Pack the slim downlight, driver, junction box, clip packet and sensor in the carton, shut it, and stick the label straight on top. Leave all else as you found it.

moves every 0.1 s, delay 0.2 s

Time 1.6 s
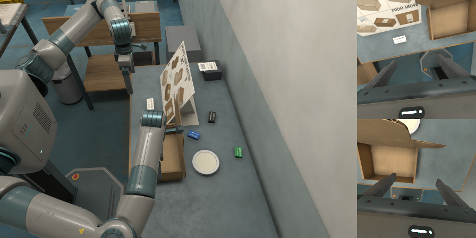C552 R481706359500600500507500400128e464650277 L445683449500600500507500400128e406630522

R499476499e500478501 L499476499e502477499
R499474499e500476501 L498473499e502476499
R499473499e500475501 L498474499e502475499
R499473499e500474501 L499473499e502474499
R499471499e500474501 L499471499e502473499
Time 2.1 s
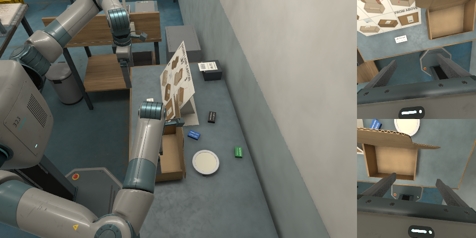C552 R481696359500600500507500400128e464640277 L445673449500600500507500400128e406620522

R499471499e500473501 L499471499e502472499
R499471499e500473501 L499470499e502472499
R498472499e500473501 L499471498e502472499
R498472499e500473501 L499472499e502473499
R499471499e500473501 L499471499e502473499
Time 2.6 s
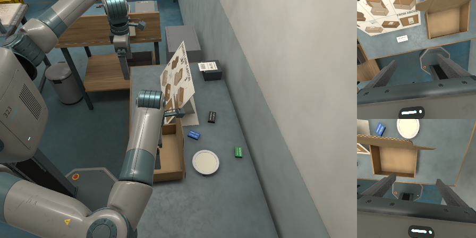C552 R481684359500600500507500400128e464628277 L445662449500600500507500400128e406608522

R499470499e500472501 L499470499e502472499
R499471499e500473501 L498471499e502472499
R499475499e500475501 L498475498e502473499
R499480499e500479501 L498480499e501478500
R499486499e500485501 L499485499e502485499
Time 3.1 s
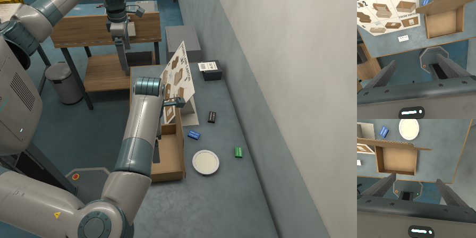C552 R481672359500600500507500400128e464616277 L445649449500600500507500400128e406596522

Le502492499
R499496499
hold
hold
R498498499
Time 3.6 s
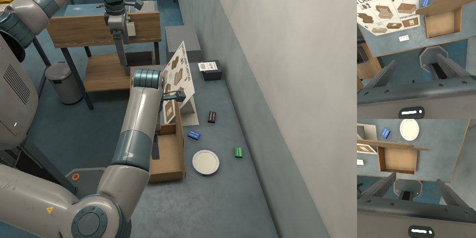C552 R481667359500600500507500400128e464609277 L445644449500600500507500400128e406589523

B504502501
B512506502
B523511504
B532516506
B540520507
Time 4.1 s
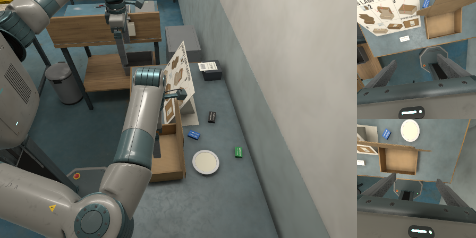C552 R483666361500600500507500400128e466609278 L447643450500600500508500400128e408589524

B545522508
B546522509
B544521509
B540520507
B533517506
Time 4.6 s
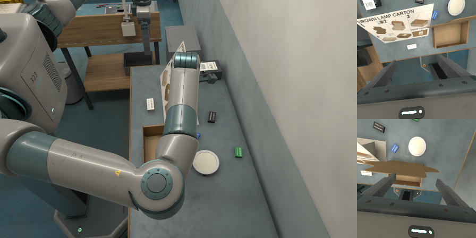C552 R507667379500600500510500401128e489609294 L468644467499600500511500401128e424589538

B524512504
B514506503
hold
hold
hold
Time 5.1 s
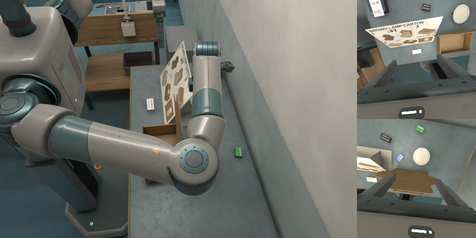C552 R520667390500600500512500401128e506609305 L479644477500600500512500401128e436589548

hold
hold
hold
hold
hold
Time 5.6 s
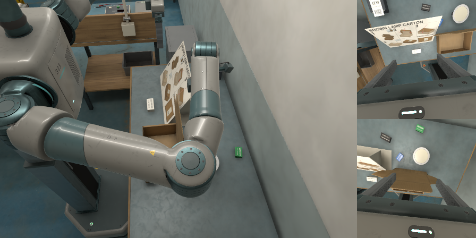C552 R519667389500600500512500401128e506609306 L479644477500600500512500401128e436589548

hold
R503512499500512500500 L511508496500496500496
R509526500500524500500 L526519494499491501490
R513537500500534500500 L540530491499486502500
R515540500500537500500 L548535489498483502495
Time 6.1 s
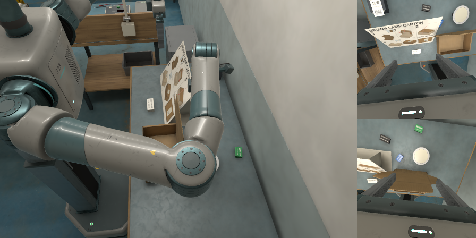C552 R519668389500600500505500400128e506610306 L480645476500600500515500401118e436589548

R514539500500538499500 L551538488498481502500e533514481
R513539500500537499500 L551538488498481501494
R512538501501537499500 L550538489499481501500
R512538501501537499500 L550539490499481500494
R513539501501538499500 L550541489498480500500
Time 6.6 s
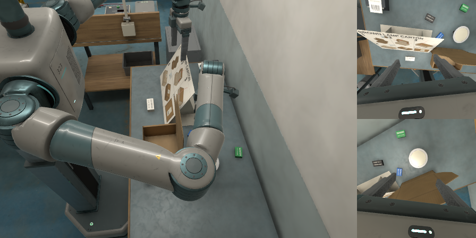C552 R526686390500600499452499412128e506620307 L502661472496600496539498408107e449595542

R513539501500538500500 L550542489498480500494
R513539501500538500500 L549544489498480501500
R512539501500537500500 L547546489498481501494
R511539500500537499500 L544548489498481501500
R511540500500537499500 L540550489499481500495e526527470
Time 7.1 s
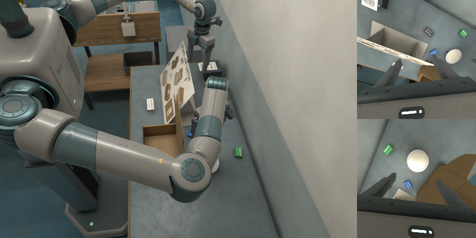C552 R532703390499600500412499452128e505631310 L523679468494600492564498423089e463605532

R510540500500538499500 L537553488499480500500e523529470
R510540501500538499500 L533555488499480500494e523531468
R509540501500537499500 L528558488498480501500
R509540501500537499500 L524560488498481501494
R508540501501537499500 L520561487498481500500
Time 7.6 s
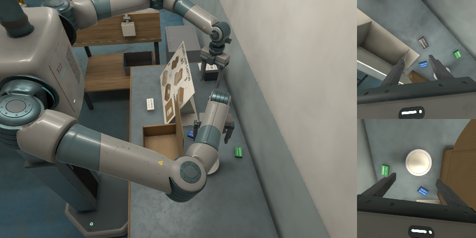C552 R537721391499600500400499507128e503642314 L540702464494599489583499445078e473617519

R507539501500536499500 L516562487498481500495
R506538500500529499500 L511561487499481500500
R504534500500520499500 L507558488499482501500
R502523500 L504549490499487500500
R500510500500504499500 L502539492499492500500
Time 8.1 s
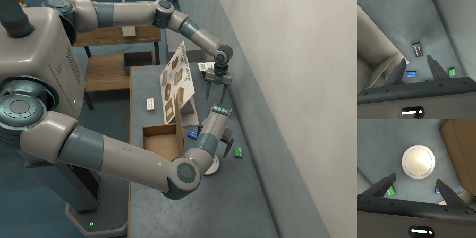C552 R541738391499600500417500555128e500653319 L548729459495599485595500470067e479633508

R499502500 L500524495
L499511497500498499500
L499502499
hold
hold
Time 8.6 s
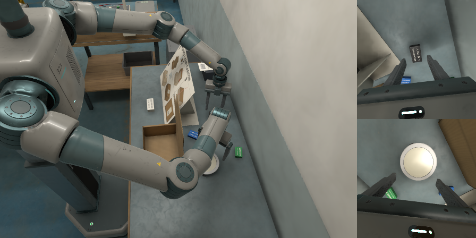C552 R541743392500600500420500560128e498656320 L549742456496599483598500480067e479643501

hold
hold
R499498499 L498497499
hold
hold
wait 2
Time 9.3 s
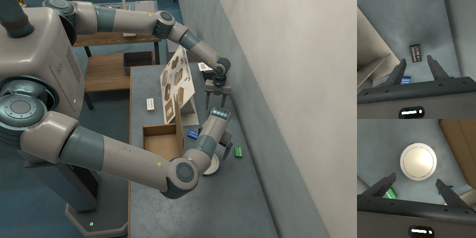C552 R541743392500600500420500560128e498656320 L549742457497599483598500480067e479643501

R502514500501505500500
R504530500501510500500
R503538499500509501500
R500534499500505500500
R496525496
R493516494
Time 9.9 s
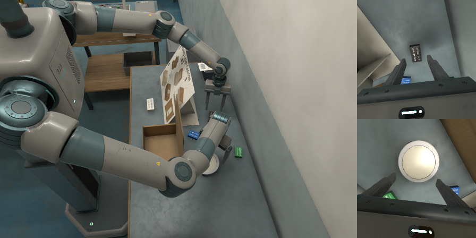C552 R543750392500600500425499566128e497660323 L549742456497599483598500480067e479643501

R491508491
R491503490
R491501490
R492500491
R493499494
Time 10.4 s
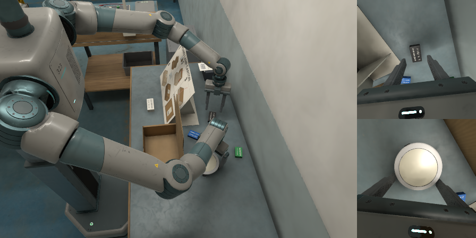C552 R540758389500600500426500567128e495664322 L549742456497599483598500480067e479643501

R494499495
hold
hold
hold
R499499499500500500490
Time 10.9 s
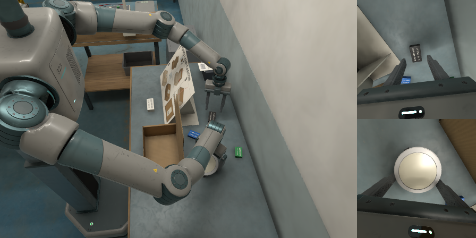C552 R538758386500600500426500567128e494664318 L549742456497599483598500480067e479643501

R499499499500500500490
R499498499500500500490
R499493499
R499486500
R499475500
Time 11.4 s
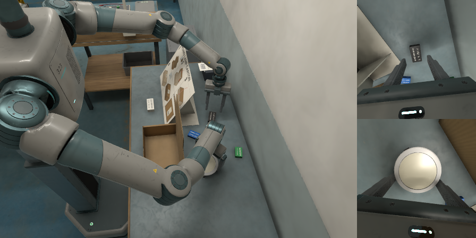C552 R538758386500600500426500567127e494664318 L549742456497599483598500480067e479643501

R499468500
R499473499
hold
hold
hold
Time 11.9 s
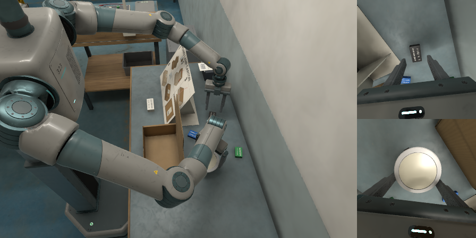C552 R538749386500600500426500567127e495660315 L549742456497599483598500480067e479643501

hold
R499480499500498500500
R499462497500494500500
R499443491500487500500
R497437485500481501500
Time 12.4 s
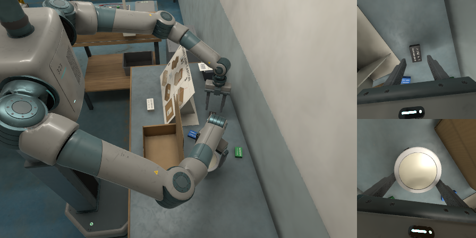C552 R538745386500600500425500566127e496659314 L549742456497599483598500480067e479643501

R497434478500476501500
R495435472500473501500
R493437466499472501500
R489440461499472500500
R485444457499473501500
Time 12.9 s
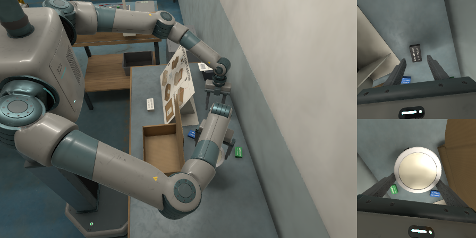C552 R537719378500600501408500540127e499645303 L549742456497599483598500480067e479643501

R479448454500473501500
R472454453500472501500
R464459454500472501500
R455465457499472501500
R447472462499473501500
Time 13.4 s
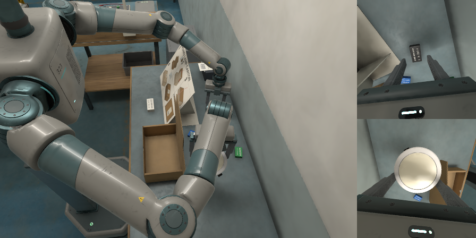C552 R530697360501600501400501500127e495631284 L549742456497599483598500480067e479643501

R440480469499473501500e473485462
R435488477499472501500
R431499489499472501500
R431508500500472501500
R434517514500472501500
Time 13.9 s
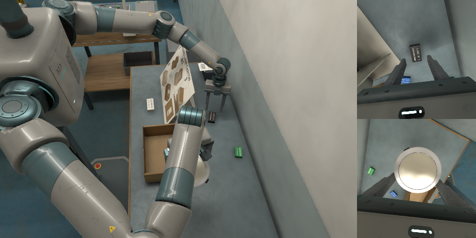C552 R507687345501600500408501460127e483623265 L549742456497599483598500480067e479643501

R440524525500472501500
R448531536499472501500
R457536543499473501500e529532545
R467540548500473501500
R475542551500473501500
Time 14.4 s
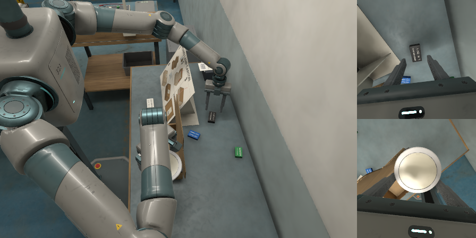C552 R483695351501600500430501429127e484630267 L549742456497599483598500480067e479643501

R482543552501473500500
R489544553501473500500
R495545553501472500500
R499545553501472500500
R502546552501473499500
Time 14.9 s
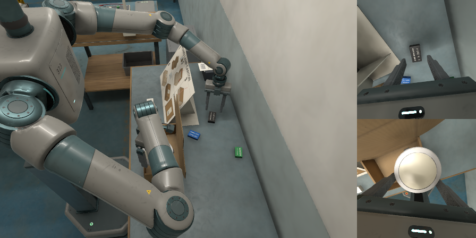C552 R472716375499600500468499405127e494646292 L549742456497599483598500480067e479643501

R505546550501474499500
R506546544501478499500
R507544537501483499500
R505543523501490499500
R503541511
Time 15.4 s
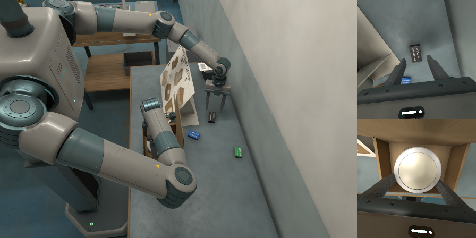C552 R474736397499600499506500400127e497657315 L549742457497599483598500480067e479643501

R501537502
R500531499
R499523499
R499517499
R500510499
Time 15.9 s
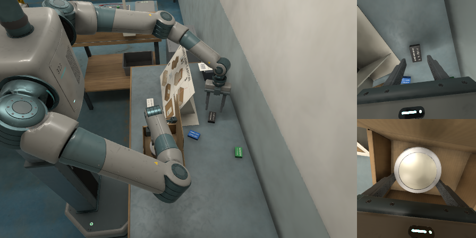C552 R475752401499600500512500401127e494665321 L549742456497599483598500480067e479643501

R500506499
hold
hold
hold
R499499499500500500510 L498515497
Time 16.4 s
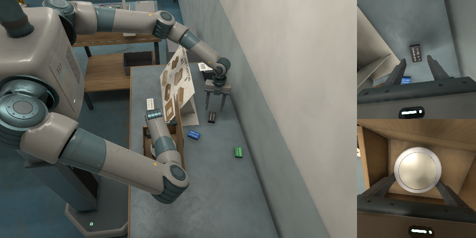C552 R475757401500600500512500401127e492667321 L549742457497599483598500480067e479643501

R498499499 L498530495
R496497499 L497537493500500501500
R494491499 L498532494
R494476499 L498523495
R495460497 L498516497
R499453489500500499500 L498510498
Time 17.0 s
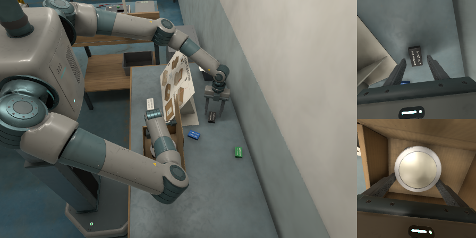C552 R474756401500600500512500401128e492667321 L549753455496598483598501480067e479649495

R504454478499501499500 L499505499500500499463
R509457465499503498500
R513456456499504498500 L499498499
R516455451499505497500 L499493499
R516455449499506496500 L498486500
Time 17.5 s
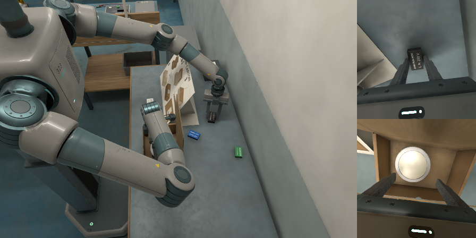C552 R475739395501600500511500401128e497658314 L548758454496598483598500480039e479653492

R516456448499506496500 L499475500
R516456448499506496500 L498466499
R517457448499506497500 L498459493
R518457447499506497500e482458447 L497455486
R519458447499506496500e478457447 L496453473
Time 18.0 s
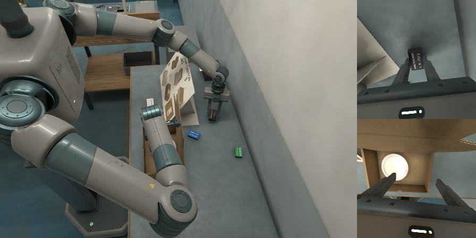C552 R482721375506600499503499400128e495642292 L549753454497599483598500480039e479648496

R520458447499506496500e473460449 L495451463
R523459448499506496500e470464451 L494453454e513474487
R528462450499506496500 L493457451e515476482
R537468455499506496500 L494463453
R547477463499506496500 L496471459
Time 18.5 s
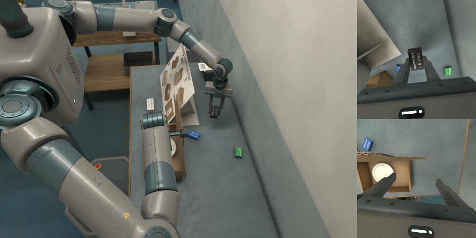C552 R491702350512599498493499400128e485625268 L548731442497599483598500480039e482637498

R555493477498506496500 L497481474
R561509491498506496500
R561524504498506496500
R558533511499506496500e524517528
R554539514499506495500e525519531 L499499501
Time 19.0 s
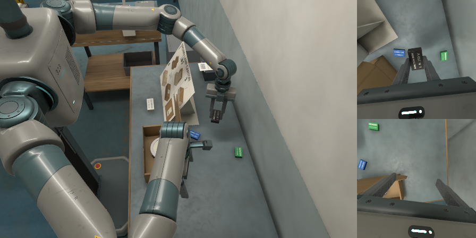C552 R509694336517599496485499401128e478618259 L546721427497599484598500480039e487631492

R550543515499506495500
R547546518500506495500
R544548522500506495500
R541550527500506494500
R538550530499506494500
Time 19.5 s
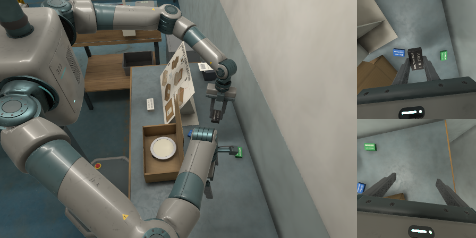C552 R534709341521598493476498403128e487626271 L546720427496598483598500480039e487631492

R533550534499506495500
R529549536499505495500
R522544535500504496500
R516536530500503496500
R509523521500502497500
